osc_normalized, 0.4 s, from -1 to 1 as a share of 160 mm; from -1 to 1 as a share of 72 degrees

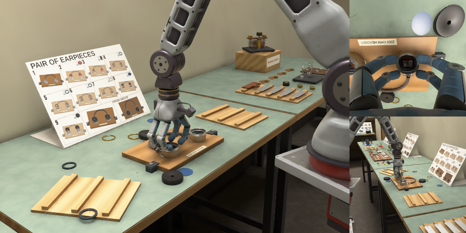R 511 -405 866, 0 0 -100, 94 33 0, 33, tips 19 -25 131, 18 24 130, -18 24 131, -18 -24 131. Camera 1047 502 1336, -49 -80 -34, -85 53 -2

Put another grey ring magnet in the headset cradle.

[0.142, -0.073, 0.111, 0.000, 0.000, 0.000, 0.43, 0.000, 0.000, 0.000, 0.000, 0.000, 0.000, 0.000, 0.000, 0.000, 0.000, -0.011, 0.000]
